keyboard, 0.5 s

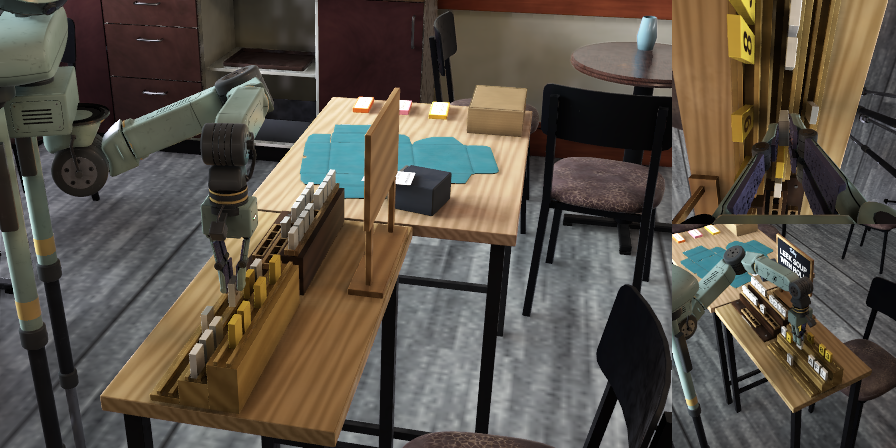R -177 730 1311, 0 100 0, -99 0 15, 11. Base. Camera 852, 0 43 90, 100 0 0

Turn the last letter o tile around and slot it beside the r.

> d13 r25 w55 q39 x3
